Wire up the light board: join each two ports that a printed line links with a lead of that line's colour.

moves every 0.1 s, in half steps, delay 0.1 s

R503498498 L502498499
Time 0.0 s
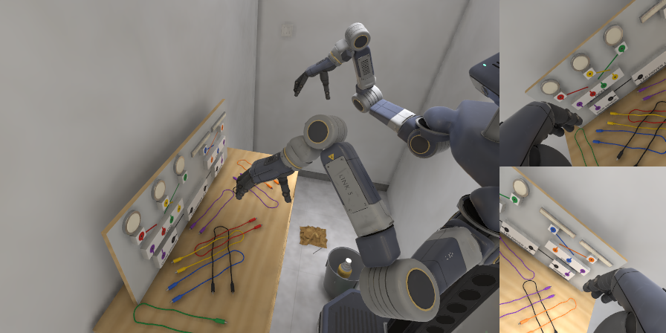C536 R558593499500600500403500526096t515488623i521606624m504606625r487607622l472604602e621604519 L509614381500600500597500474096t515512623i521394624m504394625r487393622l472396602e562605314

Lm500502500
Li498500500m500519499r500511501l500502501
Li496500500m500544485r500542494l502524507
Li495500500m501555462r502563467l506554496
R503500501 Lm502541456r503551448l507561468
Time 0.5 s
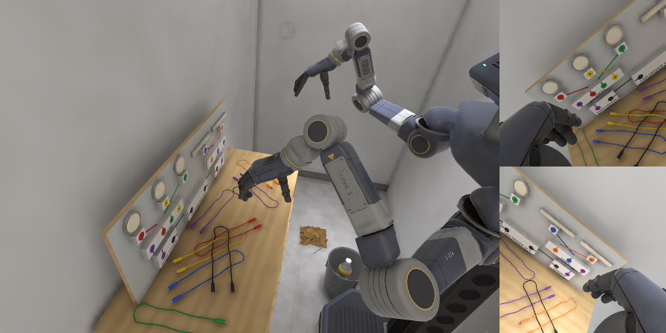C536 R558593499500600500403500526096t515488623i521606624m504606625r487607622l472604602e621604519 L509614381500600500597500474086t515512623i518395624m504428617r487422620l473411608e562605314

Li498500500m502518469l504537454
Lm501504487l502511463
Lm500501494l500500483
Lm500500495r500500495l501500495
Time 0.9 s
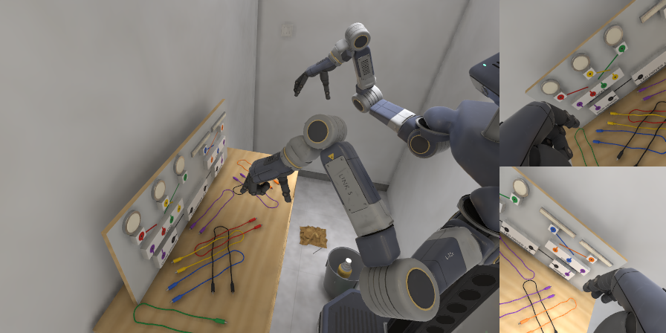C536 R558593499500600500403500526096t515488623i521606624m504606625r487607622l472604602e621604519 L509614381500600500597500474072t515512623i515395624m506456578r490460571l479461562e562605314

Rm500498500 Ll500500498
Ri498500500m500481499r500489501l500498501 Lr500499497
Ri496500500m500456485r500458494l502476507
Ri495500500m502445462r502437467l506446496
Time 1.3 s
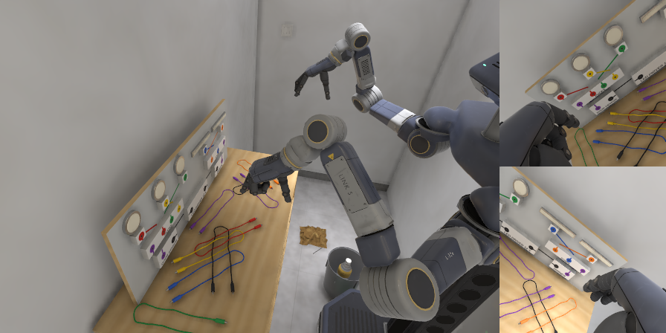C536 R558593499500600500403500526092t515488623i519606624m504584623r487590622l472598605e621604519 L509614381500600500597500474072t515512623i515394624m506456574r490460567l479461560e562605314

Rm502459456r503449447l507439468
Ri498500500m502482469r502476456l505461455
Rr501496479l501488464
Rm500499494l500500486
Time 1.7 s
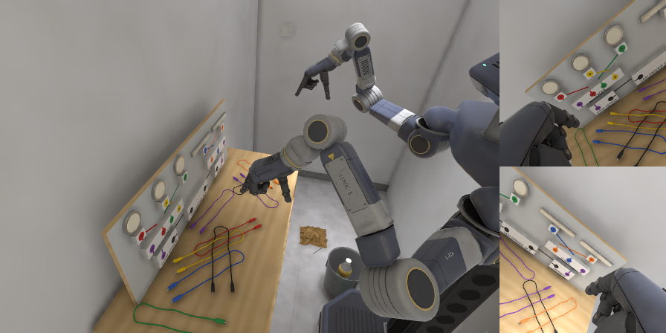C536 R558593499500600500403500526071t515488623i516604624m506544580r490539572l479537570e621604519 L509614381500600500597500474072t515512623i515394624m506456574r490460567l479461560e562605314

Rm500500495r500500498l501500497
R497502492500498500500r500501496l501501497
R478510472501492502500l500501497e492498496
R454524444501484502500r500500498e484496491
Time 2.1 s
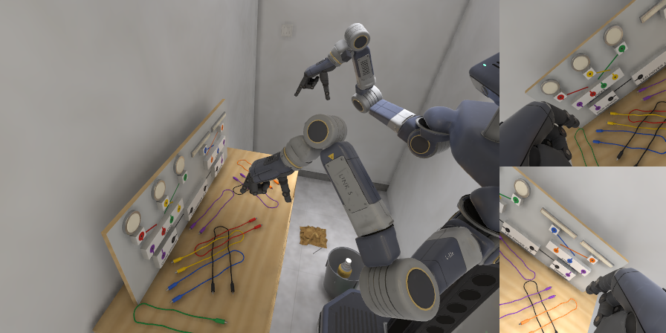C536 R556594496500600500403500523072t515488623i515605624m506544574r490540567l479539561e621604519 L509614381500600500597500474072t515512623i515394624m506456574r490460567l479461560e562605314

R440536425500478500500r500500499l500500499e479492488 L503500498
R447538424500480500500e479494488
R469526448500488500500e487496492
R490510478498494501500e496500498
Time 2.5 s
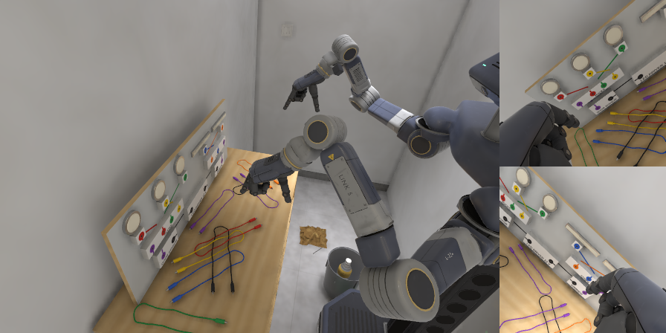C536 R545602482500600501401500511072t515488623i515605624m506544574r490540566l479539560e617602516 L509614381500600500597500474072t515512623i515394624m506456574r490460567l479461560e562605314

hold
hold
R503500501500500500500
R502500499
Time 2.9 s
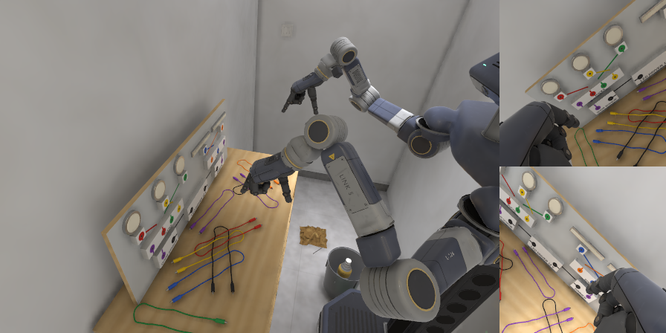C536 R545602482500600500400500510072t515488623i515605624m506544574r490540566l479539560e617602516 L509614381500600500597500474072t515512623i515394624m506456574r490460567l479461560e562605314

Re483516493
Re471526486
Re474526487
hold
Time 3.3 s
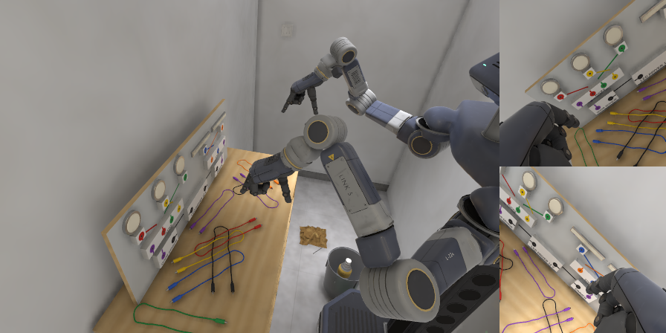C536 R545602482500600500400500510072t515488623i515605624m506544574r490540566l479539560e613606514 L509614381500600500597500474072t515512623i515394624m506456574r490460567l479461560e562605314

hold
R504498499
hold
hold
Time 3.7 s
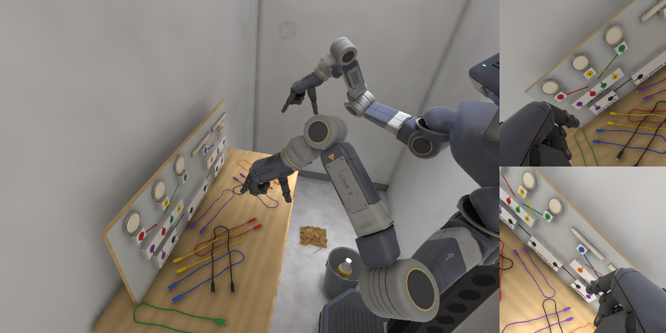C536 R545602482500600500400500510072t515488623i515605624m506544574r490540566l479539560e613607514 L509614381500600500597500474072t515512623i515394624m506456574r490460567l479461560e562605314

B501500500
B506502501
B515505502
B525509503
